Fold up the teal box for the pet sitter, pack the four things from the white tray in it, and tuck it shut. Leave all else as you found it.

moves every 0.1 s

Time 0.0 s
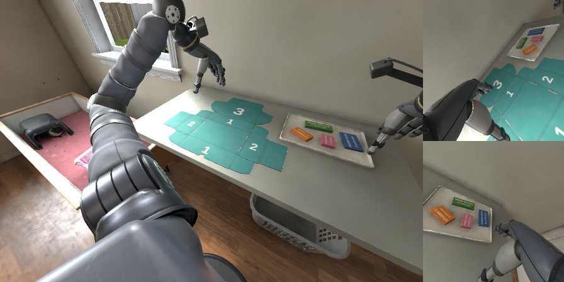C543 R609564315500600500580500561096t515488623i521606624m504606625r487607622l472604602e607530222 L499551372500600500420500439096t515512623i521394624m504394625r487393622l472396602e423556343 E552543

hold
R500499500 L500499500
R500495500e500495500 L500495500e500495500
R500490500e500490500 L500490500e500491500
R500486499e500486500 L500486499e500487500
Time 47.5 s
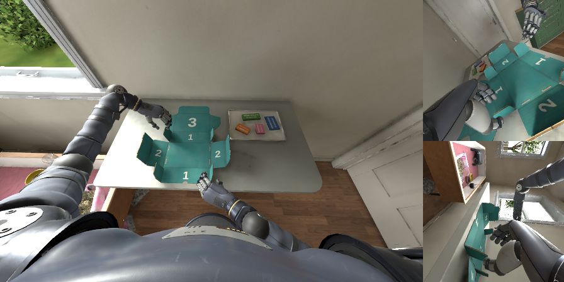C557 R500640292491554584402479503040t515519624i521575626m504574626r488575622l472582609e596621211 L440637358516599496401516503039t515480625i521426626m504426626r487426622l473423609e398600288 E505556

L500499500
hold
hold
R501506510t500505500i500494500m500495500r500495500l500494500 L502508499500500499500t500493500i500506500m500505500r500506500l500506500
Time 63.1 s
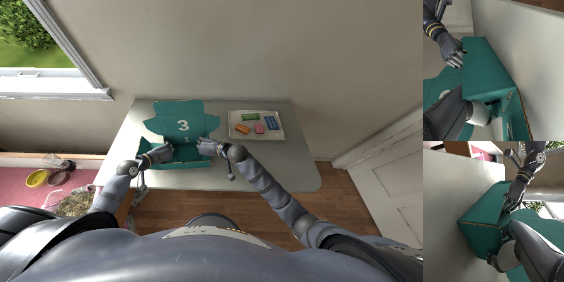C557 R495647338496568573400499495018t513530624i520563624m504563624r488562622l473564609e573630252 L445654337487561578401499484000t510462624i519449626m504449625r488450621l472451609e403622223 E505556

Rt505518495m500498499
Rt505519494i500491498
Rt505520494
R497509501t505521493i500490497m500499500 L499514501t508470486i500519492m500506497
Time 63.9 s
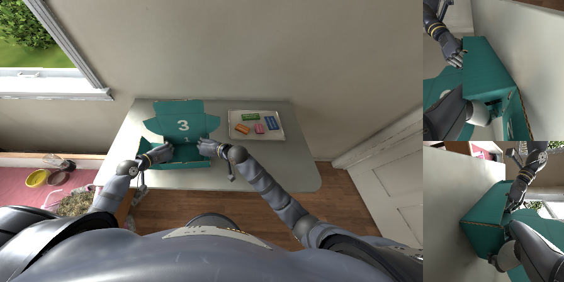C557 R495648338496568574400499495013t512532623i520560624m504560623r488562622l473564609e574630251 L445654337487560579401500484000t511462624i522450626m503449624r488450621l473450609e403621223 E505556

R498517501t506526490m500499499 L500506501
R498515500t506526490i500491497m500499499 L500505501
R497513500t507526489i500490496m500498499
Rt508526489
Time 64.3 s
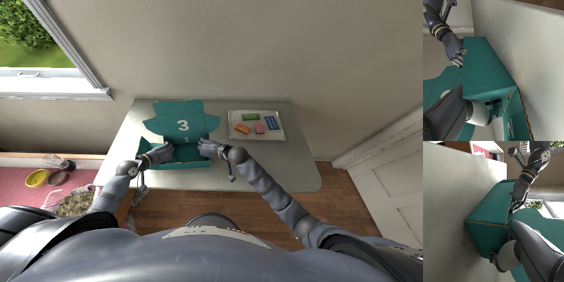C557 R496650338496568573400499495010t509534622i520560624m504560623r488562622l473564609e574630250 L445654337487560579401500484000t512462624i522449626m503450624r488450621l473451609e403621222 E505556

Rt509527489i500489496
hold
hold
R496514499t508522492i500492498m500499500
R496519499499499499500t508518494i500494499m500501501
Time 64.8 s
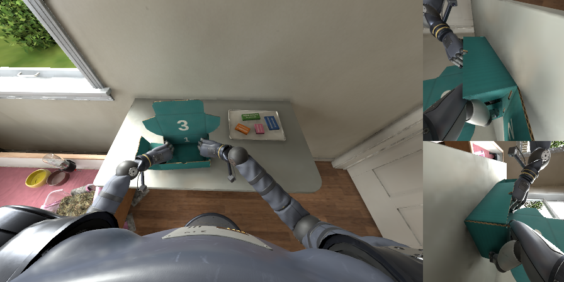C557 R496650338496568574400499495009t509535622i520559623m504559623r488562622l473564609e574630250 L445654337487560579401500484000t512462624i522449626m503450624r488450621l473451609e403621222 E505556

R496522499500499499500t508516495i501495499 L500506501
R497520499500499499500t508515496i501496499m500501501
R497521499500499499500t507514496m500501500
R498522499501499499500t507513496i500498499m500501500
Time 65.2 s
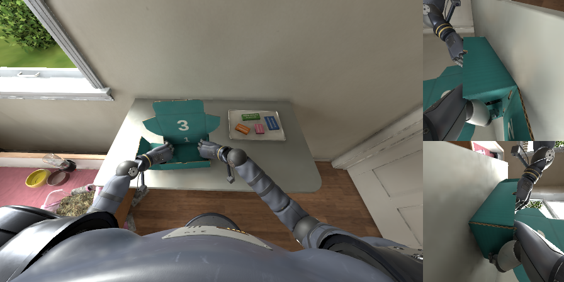C557 R496653339496567574400499496011t509533623i521558624m504561624r488562622l473564609e574630250 L445654337487560579401500484000t512462624i522449626m503450624r488450621l473451609e403621223 E505556

R498522499m500501500e499503491
R499522499e500503491 Lt505467484
R499520500503498500500t507513496i500501500m500501500
Rt507513497
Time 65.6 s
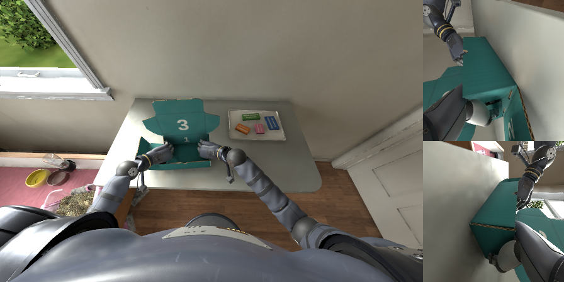C557 R495653339497568573400499496013t509532623i521558623m504562624r488562622l473564609e573630249 L445653337487559580401500484000t512462624i522449626m503450624r488450621l473451609e403621223 E505556

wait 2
R500520500
hold
R500521500t506510498i500502501m500501501
Rt506512497i500501500
R500522500 L501506503501501500500
R500523500t506515496i500497499m500497499r500497500l499498500
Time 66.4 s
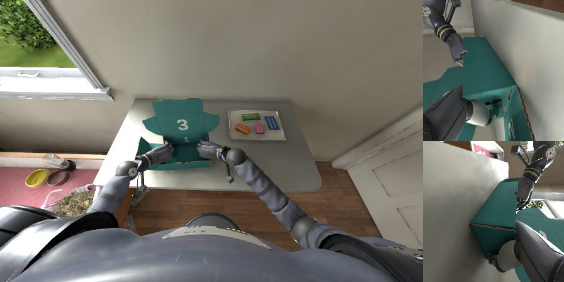C557 R495653339496568573400499496015t510531623i521559623m504563625r488562622l473564609e573630250 L445653337487559580401500484000t512462624i522449626m503450624r488450621l472451609e403621223 E505556

R500524500i500497500m500497499
Rr500498500l500498500 Ll502501499
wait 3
Lt504467484l501500500
R501520500 L502507503
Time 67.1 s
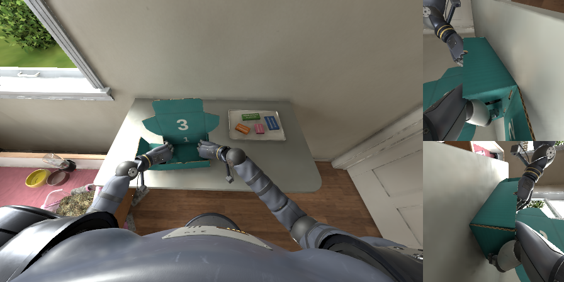C557 R495654339497569572400499496012t510531623i521557623m504560624r488559622l473561609e573630250 L445653337487559580401500484000t512462624i522449626m503450624r488450621l474450609e403621223 E505556

R501514500
R500511500 Ll499500500
hold
R500512500
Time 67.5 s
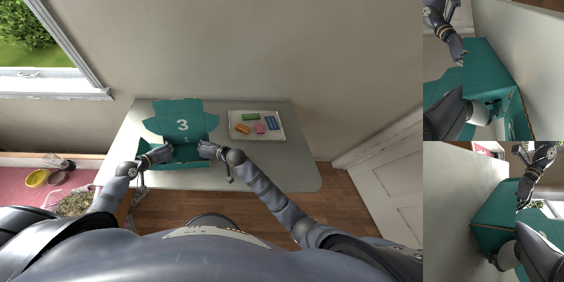C557 R495653338497568573400500496011t511532624i521557623m504560624r488559622l473561609e573630249 L445653337487559580401500484000t512462624i522449626m503450624r488450621l473450609e403621222 E505556

hold
Lt504469485i497518491m501506497l500501500
R500512499503497500500t506525491i500494498m500497499 L501506503499502497500t502484495i498509497m501503499r500501499
R500511499503496499500t508534484i499489495m500495498 L500506503495504492500t500501500i499500500m500499500r500499500l500499500
R500511499503496498500t508535484i499489495m500495498 L499500503493505490500t500502500i500499500m500498500r500498500l500498500
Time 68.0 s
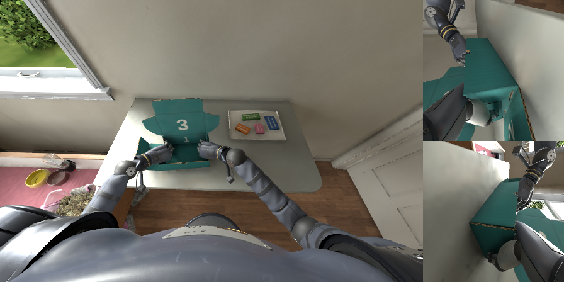C557 R495653338497568574400501495009t512533623i521556623m504558623r488559622l473561609e573630250 L445653336493562578401505487000t511463624i521449626m504449624r488450621l473450609e399619224 E505556

R499510498503496497500t507536484i499487495m500495499r500498500l500498500 L498491503493505492500t501502500i501496501m499497500r500497500l500497500
R499510498503496497500t507535484 L498482503493504492500t501502499i501496500m499496500r500496500l500496500e486492512
Rt507534483i500488495m500496499r500497500l500497500 L498476503492504491500t501505499i500487499m500491500r500491500l499488500
L497473502491504491500t501514499i501477499m500484501r500486500l500482500
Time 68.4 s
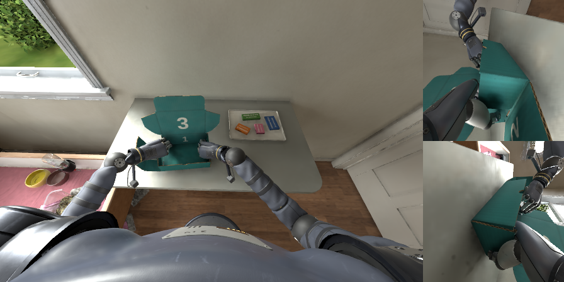C557 R495653338498567574400505493003t512537623i520556623m504556623r488557622l473559609e573630250 L445646336506570571402517492010t513470624i522445627m503444624r488445621l473444609e392614228 E505556

Ri500486494r500499500 L495474501491504491500t502524499i499472497m501481501r500477501l500478500
R501510499502499500500r500495498 L494476500491505490500t502527500i499473499m501473501r500475501l500475500
R502510499 L495477499491505491500t501525500i499476500m501472500r500473501l499477498
L494478498491504491500t501520499i500479500m500476501r500476501l500479495
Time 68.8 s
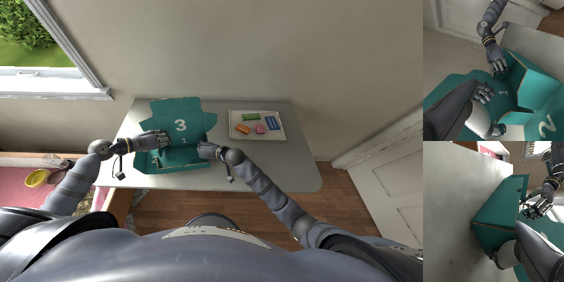C557 R495653338498567574400505493003t512537623i522555623m504556623r487556622l473558609e574630250 L444637335519577561404528495062t515494624i521415625m504419626r488420622l472417610e386609234 E505556

L493480497491504491500t500514499i500486500m500479500r500480499l501486495
Rm501495498r501497499 L491483496491504491500t500508499l500490496
L490485495491504491500i500496499r500492499l500494497
L488487494490505491500
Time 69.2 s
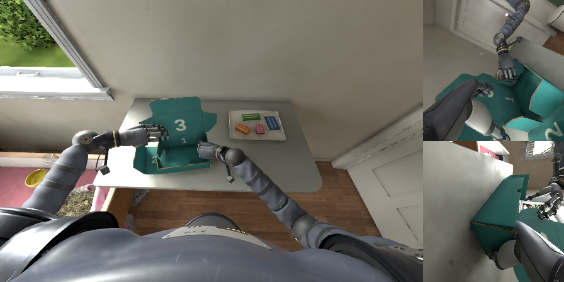C557 R495653338498567574400505493003t512537623i522555623m504556623r487556622l473558609e574630250 L440627332535581547409541496096t515512623i521396625m504394626r488395622l472398604e382606237 E505556

L487490493490505491500
L485492492491504491500
L484494491492504491500
L482495491492504490500
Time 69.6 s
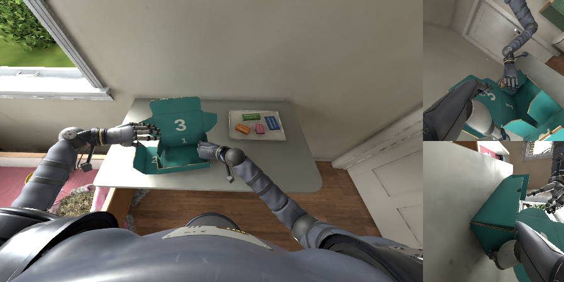C557 R495653338498567575400505493003t512537623i522555623m505556623r488557622l473558609e574630250 L435623328547581535415552496096t515512623i521397625m504394626r488393622l472396602e381604237 E505556

L480495492492504490500
L476497494493504489500
Rt507532484r501496498 L471499498495503488500
L473508500496503489500
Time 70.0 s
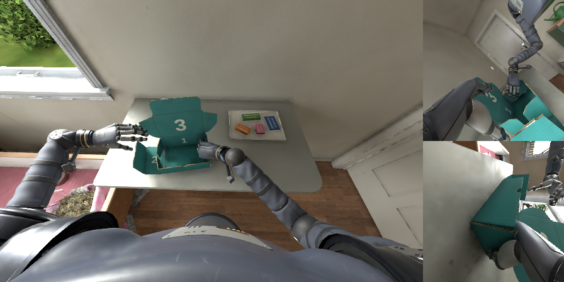C557 R495653338498567575400505493003t512537623i522555623m505556623r488556622l473558609e574630250 L424621325564573523426567494096t515512623i521397625m504394626r488393622l472396602e381605239 E505556

L478519502498502490500
L488530503499501492500
L501535503500501495500e511511509
L511536502
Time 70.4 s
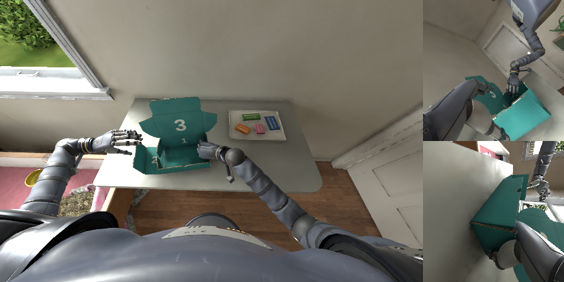C557 R495653338498567575400505493003t513537623i522555623m505556623r488556622l473558609e574630250 L419632325574565520435576495096t515512623i521397625m504394626r488393622l472396602e385609244 E505556

L516534502500500500500
L517528502
L516521502500500500500
L516513502
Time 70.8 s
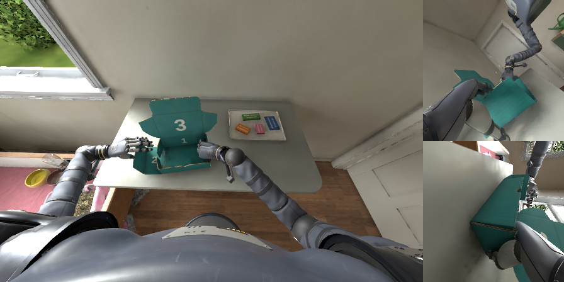C557 R495653338498567575400505493003t513537623i522555623m505556623r488556622l473558609e574630250 L425644325574564520435576495096t515512623i521397625m504394626r488393622l472396602e391614245 E505556

L517505503
L516497503500499500500
L512493503501498500500
L509489503502498500500
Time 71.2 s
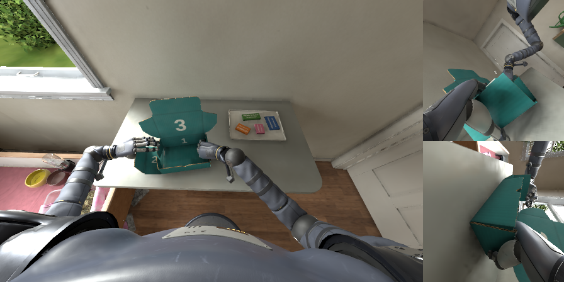C557 R495653338498567575400505493003t513537623i522555623m505556623r488556622l473558609e574630250 L432644326574564521435576495096t515513623i521397625m504394626r488393622l472396602e393616244 E505556

Rt508532484i498486494 L509485503501498500500
L510483503501498500500
L511484503e498498495
L512486503502499499500e499499497
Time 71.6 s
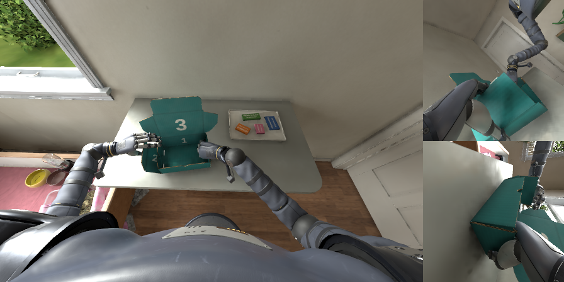C557 R495653338497567575400505492003t513537623i520556623m505556623r488556622l473558609e574630250 L436637327573564524435576494096t515514622i521397625m504394626r488393622l472396602e392616242 E505556

L513488504502499499500t500497501
L510492503
L505497502500499500500
Lt499497501
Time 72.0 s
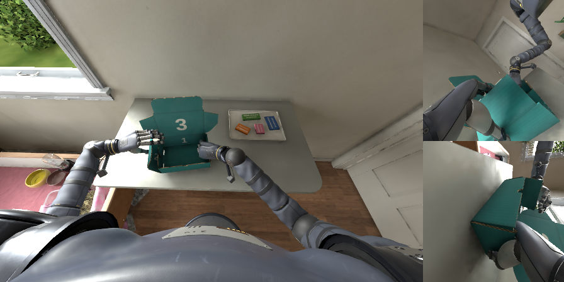C557 R495653338497567574400504492003t513537623i520556623m505556623r488556621l473558609e574630250 L440633328573563526435576495096t516513623i521397625m504394626r488393622l472396602e392616241 E505556

hold
Li500501500m500501500r500501500l500501500
L504499502t499499500i500508500m500509499r500509500l500507504
L509497503501499500500i500510500m500512499r500512500l500508504
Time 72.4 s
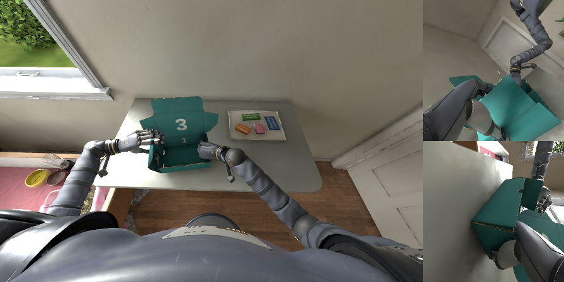C557 R495653338497567575400504492003t513537623i520556623m505556623r488556621l473558609e574630250 L441633328573563527435576495096t515514623i521403626m504399625r488398622l472400604e393616241 E505556

L513497503t500499500i500509499m500511499r500511500
L514498503501499500500i500509499m500512500r500511500l500509504
L513499504501499499500i500512500m500513501r500512500l500512502
L511500503501499499500i500513500m500512500r500511500l500512501
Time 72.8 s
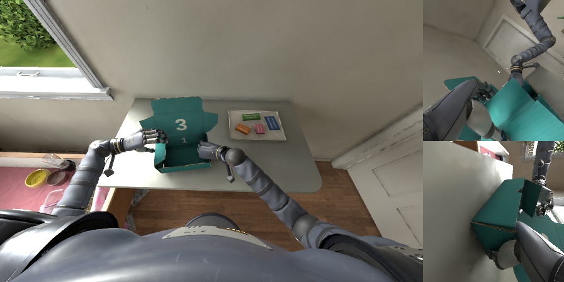C557 R495653338497567575400505492003t513537623i520556623m505556623r488556621l473558609e574630250 L446632329572563529436576495086t516515622i521414625m504412625r488411622l473411609e395618240 E505556

L507501503502498500500i500506500m500511500r499512500l500510500
L502502503503497500500i500505500m500505500r499505500l499504500
L500503503503496500500t499495502i501500500m500501500r500505500l499503500
L500503502503496500500t499484504i500504500m500499500r500504500l500503500
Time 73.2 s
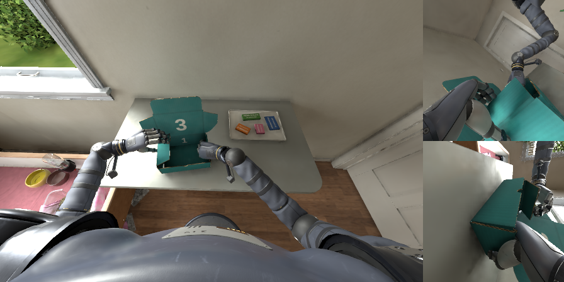C557 R495653338498567575400505492003t513537623i520555623m505556623r488556621l473558609e574630250 L447632330570562535436576494077t516513623i521422625m504421625r487422622l472422609e396619239 E505556

L499503502504496500500m500500499r500505500l500503500
L499503502504495500500m500501500
L500503502504495500500t500490502
L501503502504496500500t500492501
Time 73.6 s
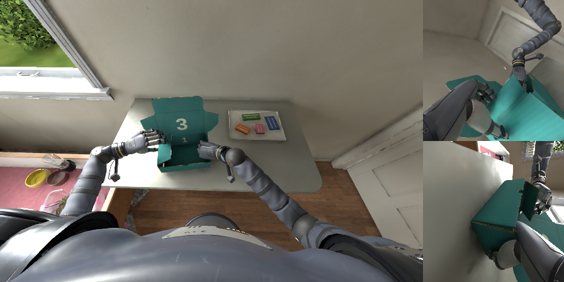C557 R495653338498567575400505493003t513537623i520555623m505556623r488556621l473558609e574630250 L446633331567560544435576494066t516504625i521425625m504422625r487426622l472424609e399620235 E505556

Rt508533483m500495497r500498499 L501503502504496500500
L500503502505495500500
L500503502505495499500
L500503502504496499500t499494501i500502500m500501500r500501500l500501500
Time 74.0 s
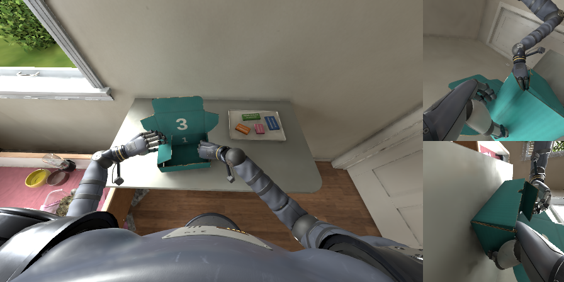C557 R495653338498567575400505493003t513537623i520555623m504556622r488556621l473558609e574630250 L445634331563557552436576495063t516501625i521425625m504422625r487426622l472424609e402622231 E505556

L500504503504496500500l500502500
L500504503504496500500r500502500
L500503502504495500500t499495500m500501500e506502493
L501503502504495500500i500501500
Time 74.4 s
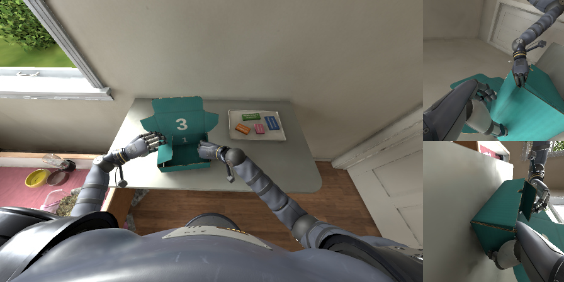C557 R495653338498567575400505493003t513537623i520555623m504556622r488556621l473558609e574630250 L445635332559554560435576494059t515499626i521427625m504423625r487428622l472426609e405623228 E505556

L500503502504496500500l500501500
L500503503504496500500t500496500i500502500m500502500r500501500l500502500
L500503502503497500500t500496500r500502500
Lt500496500i500502500m500502500l500502500
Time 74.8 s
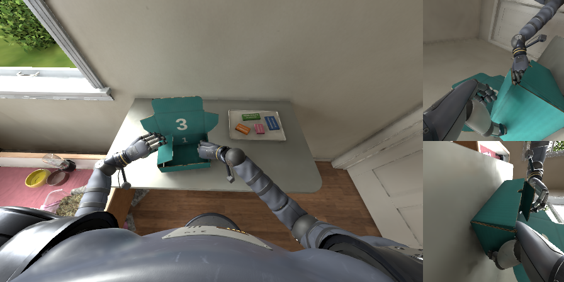C557 R495653338498567575400505493003t513537623i520555623m504556622r488556621l473558609e574630250 L444636332555551565435576495055t515496625i521428625m504425625r487429622l473427609e408624226 E505556

Lt500496500i500502500m500502500r500502500l500502500
Lt500496500i500503500m500502500r500502500l500502500
Lt500495500m500502500r500502500l500502500
Lt500495500i500503500m500503500r500503500l500503500
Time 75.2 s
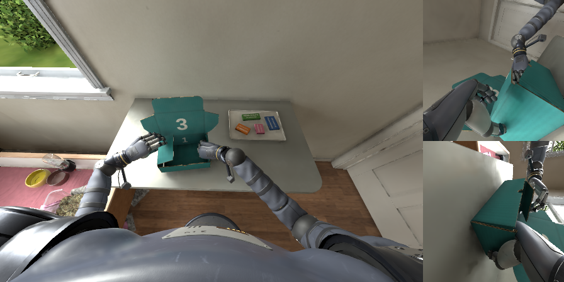C557 R495653338498567575400505493003t513537623i520555623m504556622r488556621l473558609e574630250 L444636332555551565435576495051t515495625i521430625m504427625r487431622l473429609e408624225 E505556

Lt501494500i500503499
Lt501494500i500504499m500503500r500503500l500503500
Lt501494500m500503500r500503500l500503500
Rt507533483i500487494m500496499r500497499 Lt501493500i500503500r500503500l500503500
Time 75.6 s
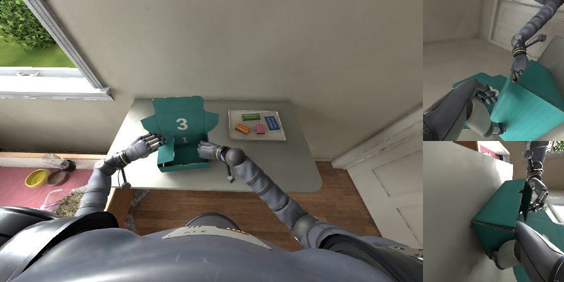C557 R495653338498567575400505493003t513537623i520555623m504556622r488556621l473558609e574630250 L444636332555551565435576495046t515493625i521434625m504431625r487435622l473433609e408624225 E505556

Lm500502500
hold
L501501502500500499500
hold
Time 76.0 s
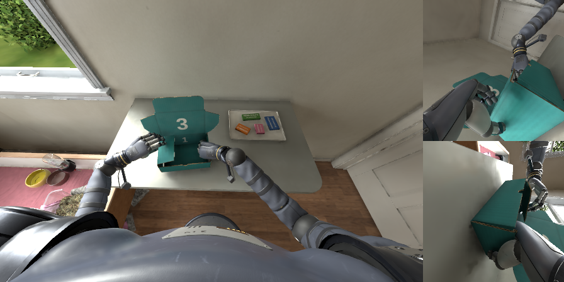C557 R495653338498567575400505493003t513537623i520555623m504556623r488555621l473558609e574630250 L444636332555551566436576495043t514492625i521435625m504432625r487437622l473435609e408624226 E505556

L503500500500499501500
L505498496500497506500
L506498495500495510500
L505501497500496512500
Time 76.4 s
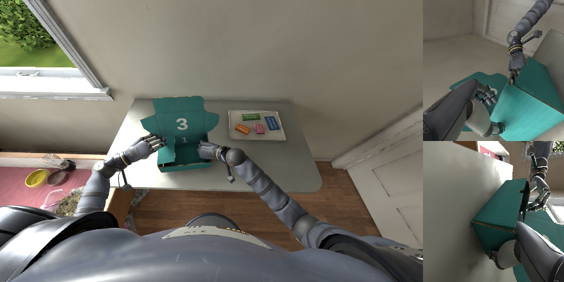C557 R495653338497567575400504492003t513537623i521556623m504556623r488555621l473558609e574630250 L445635331548556568430570492043t513492625i521435625m504432625r487437622l473435609e407623221 E505556

L505504499499499512500t503490500i500505500m500504500r500504500l500505500
L504506501499500512500m500505500r500505500
L504506501500499513500t504490499i500505499r500505500l500505500
L504507501500499513500t504490499i500503499
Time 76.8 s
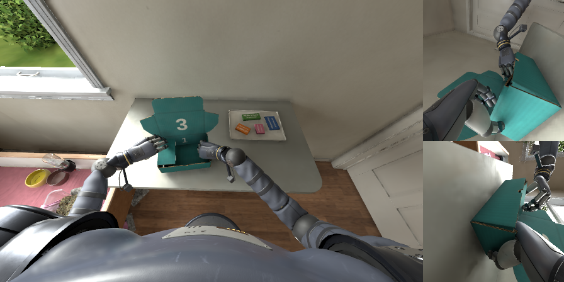C557 R495653338497567575400505492003t513537623i521556623m504556623r488556621l473558609e574630250 L446638331533565569416554490035t514489625i521440625m504437625r487442622l473440609e403620220 E505556

L504507501499499513500
L504508501500499513500i500501500
L504508501501499512500
L503508501500499512500
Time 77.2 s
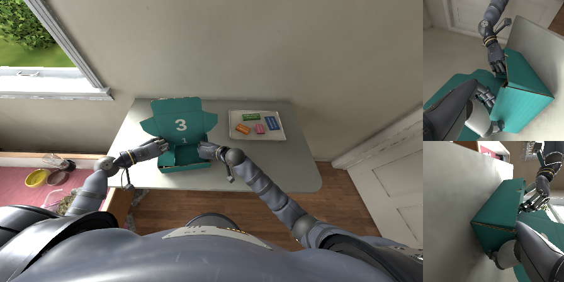C557 R495653338498567575400505493003t512537623i521555623m504556623r488556621l473558609e574630250 L446641331520569570408539489033t514487624i521441624m504437625r487442622l473440609e399618221 E505556

L503509501500499513500i500501500m500501500
L503509501500500513500t503491500
Ri499487495r500495498 L503508501500500512500t502487499i500506499m500505499r500504500l500504500
L502509502500499512500t503486499i500507499m500506499
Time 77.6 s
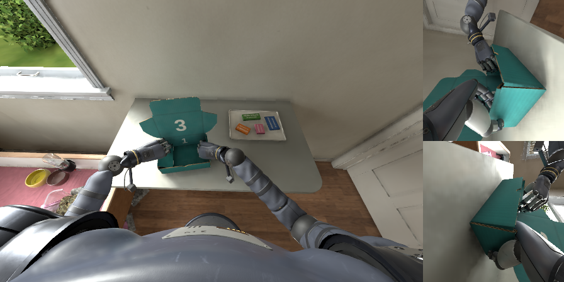C557 R495653338499567575400506493003t512537623i520555623m504556623r488556621l473558609e574630250 L446644331506571571403521488029t514485624i521442624m504439625r487443622l473441609e397617222 E505556

L502509502501500511500t503485498i500507499m500506499r500505500l500505500
L502509502501500510500t504484498i500506499
L502508501500500508500t504483497i500506499m500504499r500504500l500504500
L501509501499500507500t504482497i500506498
